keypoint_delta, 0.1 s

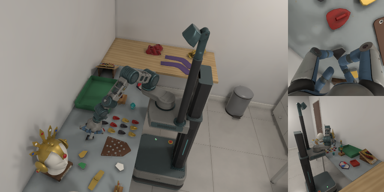R -287 1226 945, -36 93 -2, 8 0 -100, 35, tips 0 -25 158, 21 0 125, 0 29 157, -21 0 125. Base. Camera 2034, 5 66 75, 100 -8 0

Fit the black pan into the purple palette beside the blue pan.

R500500500499500520502500480t500488500i500500500m500508500r500500500 B500500500
